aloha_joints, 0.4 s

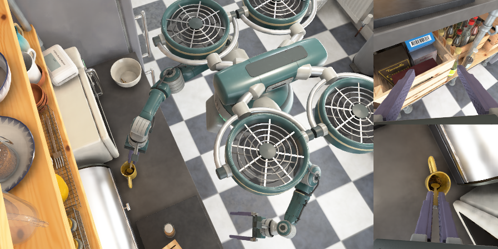R joints 83 -2 -74 46 -115 79 -11, 504 -3 1034, 32 11 -94, 80 -56 21, 9. L joints -36 27 41 87 98 -68 99, 218 369 865, 66 -44 -61, -47 -88 13, 80. Torso joints 631. Camera 469 435 2260, -17 -37 -91, -92 40 1
[-0.635, 0.478, 0.718, 1.526, 1.709, -1.183, 1.731, 1.00, 1.450, -0.027, -1.289, 0.797, -2.012, 1.372, -0.199, 0.11, 0.631]

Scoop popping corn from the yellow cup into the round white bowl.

[-0.634, 0.479, 0.718, 1.526, 1.709, -1.183, 1.731, 1.00, 1.325, 0.223, -1.180, 1.051, -1.923, 1.232, -0.234, 0.00, 0.631]
